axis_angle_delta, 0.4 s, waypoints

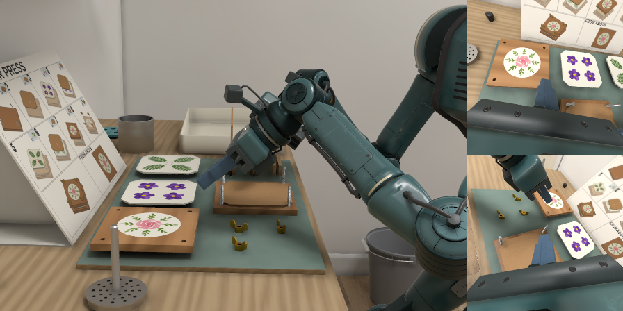R 490 9 103, 56 63 -53, 81 -29 51, 0. L 570 134 91, 74 -11 -67, -14 -99 0, 0. Base. Camera 530 1041 392, 0 -96 -27, -100 0 2

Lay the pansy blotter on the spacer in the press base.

right position: 5.0 -2.0 0.0; rotation: 0.10 0.71 -0.70 23.9; gripper: 0.0
left position: 5.0 -3.0 -2.0; rotation: 0.14 -0.43 0.89 0.4; gripper: 0.0
base: 0.0 0.0 0.0
